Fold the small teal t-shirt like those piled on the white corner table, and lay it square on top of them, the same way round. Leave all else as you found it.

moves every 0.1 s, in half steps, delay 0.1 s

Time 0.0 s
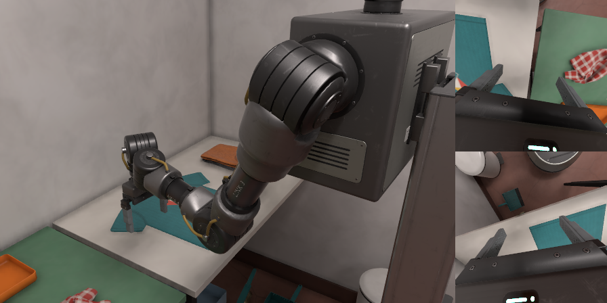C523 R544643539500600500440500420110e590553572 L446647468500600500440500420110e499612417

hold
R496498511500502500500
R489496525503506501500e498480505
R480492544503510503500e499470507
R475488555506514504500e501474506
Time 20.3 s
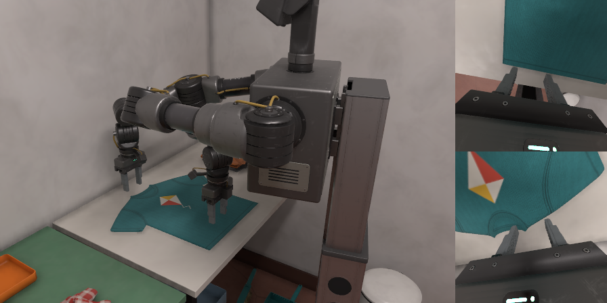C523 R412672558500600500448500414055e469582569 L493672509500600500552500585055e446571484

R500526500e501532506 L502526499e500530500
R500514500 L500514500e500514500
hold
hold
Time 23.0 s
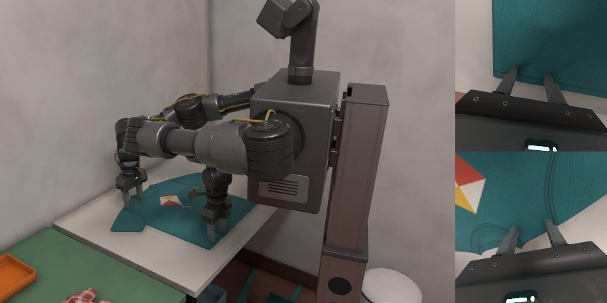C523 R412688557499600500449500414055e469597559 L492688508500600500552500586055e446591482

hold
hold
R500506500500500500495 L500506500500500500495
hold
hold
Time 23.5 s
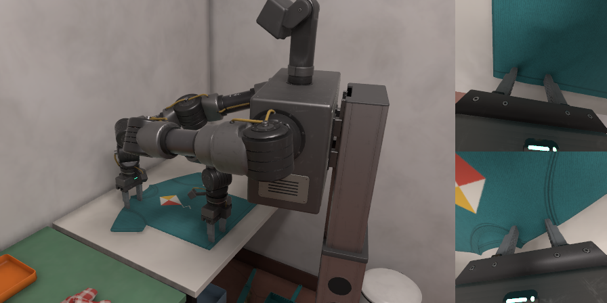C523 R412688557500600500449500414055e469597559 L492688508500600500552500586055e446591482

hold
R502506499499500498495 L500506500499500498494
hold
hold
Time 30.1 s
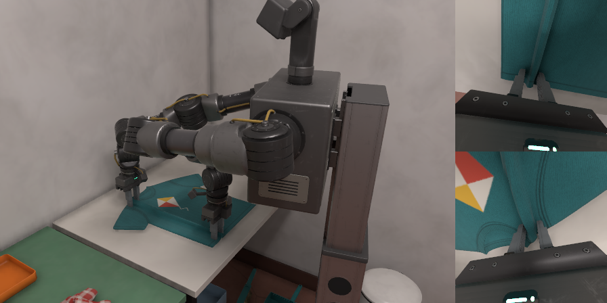C523 R412688556499600500449500414024e469598559 L492688508500600500551500586025e446591482

hold
hold
hold
hold
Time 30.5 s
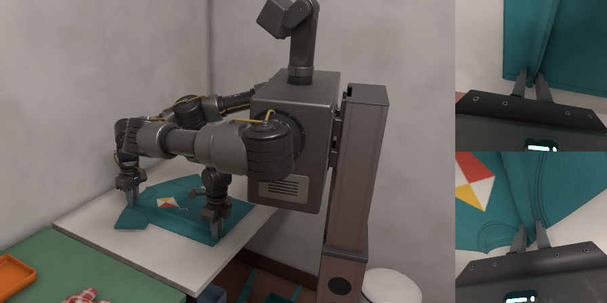C523 R412688556500600500449500414019e469598557 L492688508500600500551500586019e446591481

R502506499500500500495 L500506500500500500495
hold
hold
hold
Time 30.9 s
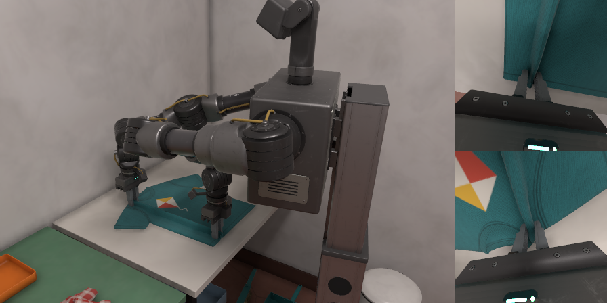C523 R412688556500600500449500414015e469598557 L492688508500600500551500586015e446591481

R501506502500500500493 L499506498500500500493
R501506502500500500493 L499506498500500500493
R501506502 L500506500500500500495
hold
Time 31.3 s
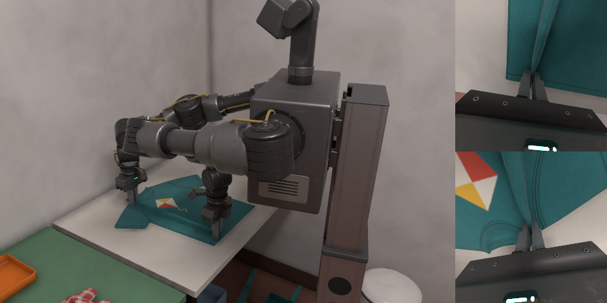C523 R412688556500600500449500414006e469598558 L492688508500600501552500586006e446591481

hold
hold
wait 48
R501498502 L500498500
R501490502498500501500 L500488500
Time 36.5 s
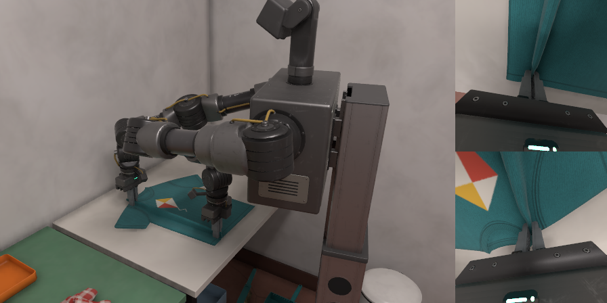C523 R412688556500600500449500414006e469598558 L492688508500600501552500586004e446591482

R499480503496500502495 L500478500
R498472501 L500472500
R497466499496500502500 L499468498
R499464498495500502500 L499466498
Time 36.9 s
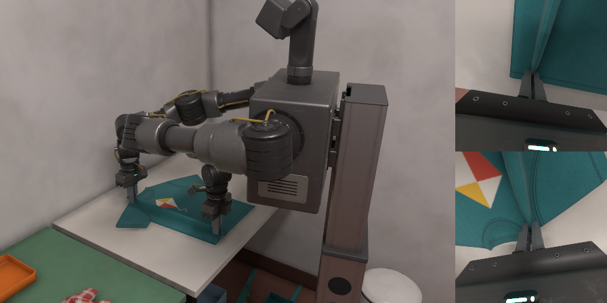C523 R411684557499600498449498414004e469595564 L492684508500600500551500586004e445588482

R499462498495500502500 L497464499
R497460499495500504500 L497462499
R497458499495500504500 L497458499
R497456499493500503500 L497456497
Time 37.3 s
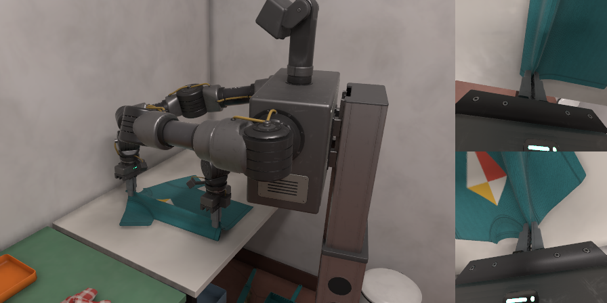C523 R411677556497600495449494414004e469591571 L492677508500600501551499586004e444582481

R497452497493500503500 L497454497
R495452498491500504500 L497452497
R495450498491500504500e508468532 L495450498
R495448498491500504500e507460530 L495450498
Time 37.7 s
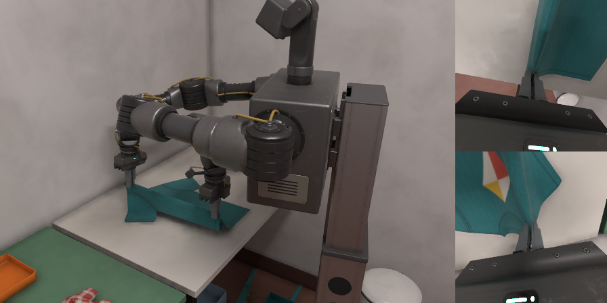C523 R410668556494599491449489415004e470586578 L491668508500600501551499586004e443575481

R492446497492500506500e507456530 L492446497
R491446495490502507500 L491444495
R492442497488502508500 L488442492e499430483
R489440496486502508500 L486442489498502501500e500416480
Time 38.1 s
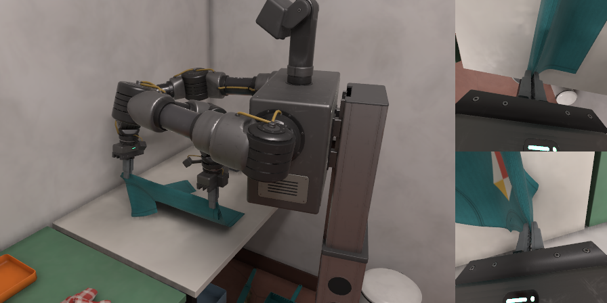C523 R409658555490598485449482416004e472579583 L489658507500600501551499586004e442566478

R488440497486502508500 L483442488e503418477
R484440494486504508500 L483440486499504498500
R483440492484504509500 L477440484499504498500
R481440491484504509500 L474440481
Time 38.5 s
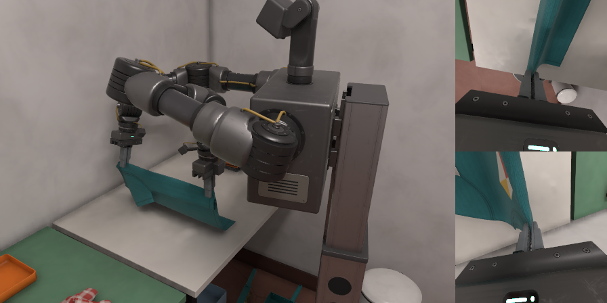C523 R407647555485596477449472419004e474574589 L486647505500600500553500585004e443552474

R481440493484504509500 L473442479500504500500
R483440492484504509500 L473442479500506500500
R481442493484504509500 L472442477500506500500
R481444491486506508500 L472444477500506500500
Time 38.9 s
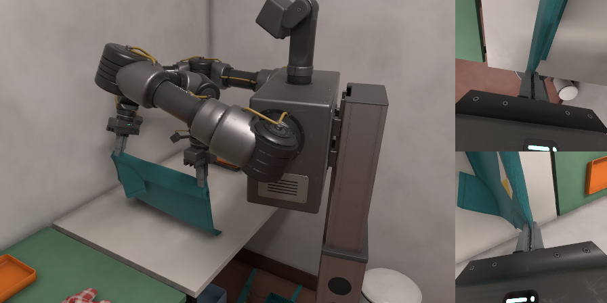C523 R403636553479592468449462423004e476571592 L481636501500600500556500583004e441542464

R480446489487506510500 L472448477
R480448489487506510500 L472450477500504500500
R481452491487504510500 L472452477498506501500
R481454491488504508500 L472452477e505460447
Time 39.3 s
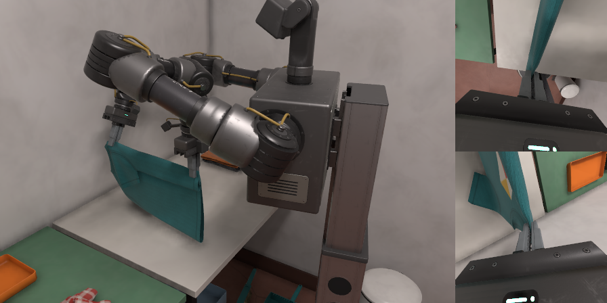C523 R399626551472588461449452429004e477568595 L476626497500600501558499582004e440535453

R478454490488506508500 L469454475498506501500
R477454488490506507500 L468456473499506498500
R479458488491506509500 L468460473499506498500
R479460488491506509500 L466460474500506500500
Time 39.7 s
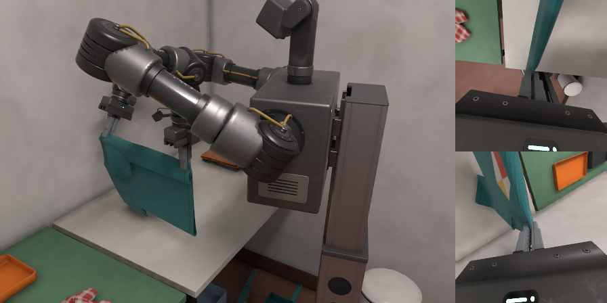C523 R395617550467584456449445434004e477566595 L470617492500600500561500579004e440528443

R479464488491506509500 L468462473500506500500
R480464489490506507500 L469464475500506500500
R479466488492506506500 L468466473500506500500e516470449
R481468487493506508500 L468470473500506500500e523462454
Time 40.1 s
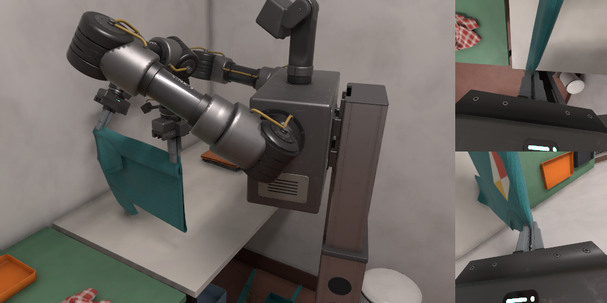C523 R391610547461579453449439439004e477564594 L464610487500600500564500577004e441525432

R481468487493506508500 L468470473500506500500e523466454
R482470489494506507500 L471472474500506500500
R482474489494506505500 L471474476498506501500
R482476489494506505500 L472476477498506501500
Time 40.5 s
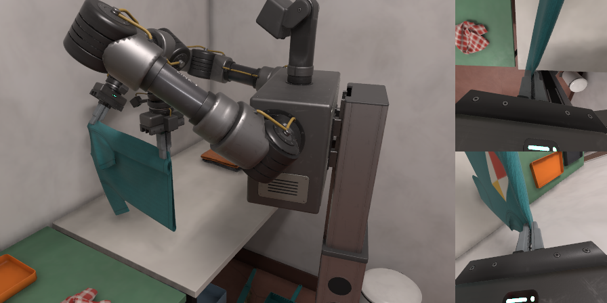C523 R388605545457576451450435443004e477563593 L458605483500600500566499575004e445519423

R484478490494506505500 L472478477
R485480491495504504500 L476480480500504500500e513486470
R487482491495504504500 L478482479500504500500e518480472
R487484491495504504500 L480484480e520478476
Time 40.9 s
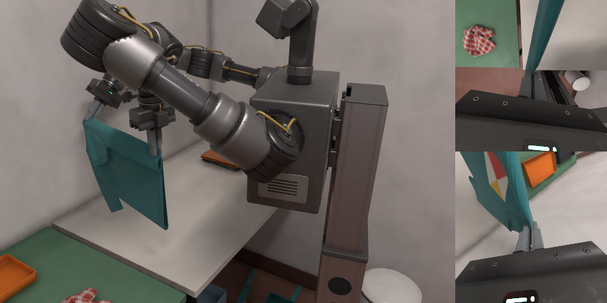C523 R385601543453573450450431447004e476562592 L453601478500600500569500573004e446518418

R490486492497504503500 L481486482500504500500e515486480
R490488493497504503500 L483488486500504500500
hold
R497496497
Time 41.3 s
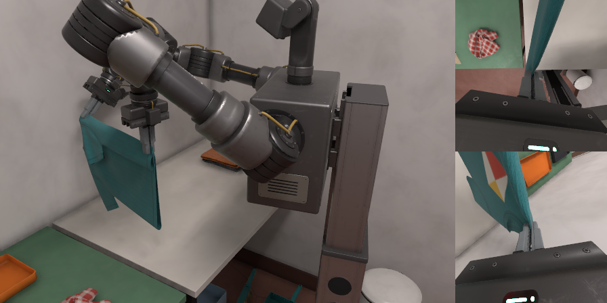C523 R383598542450571450450429450004e476562590 L449598475500600500571500571004e449515413

hold
hold
hold
hold
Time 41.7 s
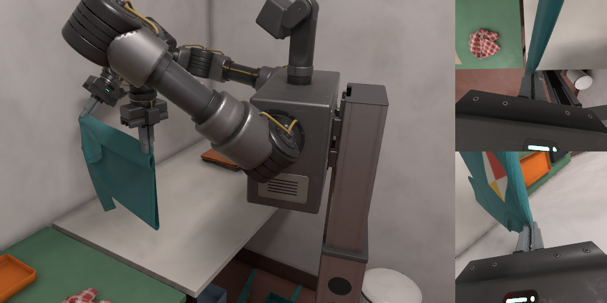C523 R382598541450571450450429450004e476562590 L449598475500600500571500571004e449515413

hold
hold
hold
hold
hold
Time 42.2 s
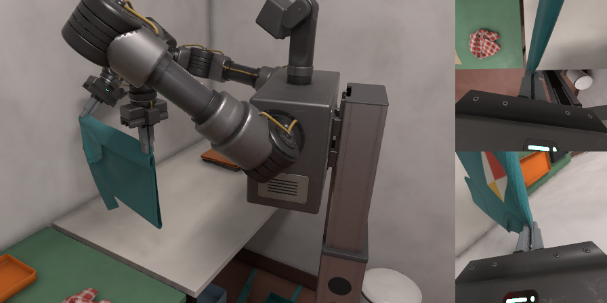C523 R382598541450571450450429450004e476562590 L449598475500600500571500571004e449515413

hold
hold
hold
hold
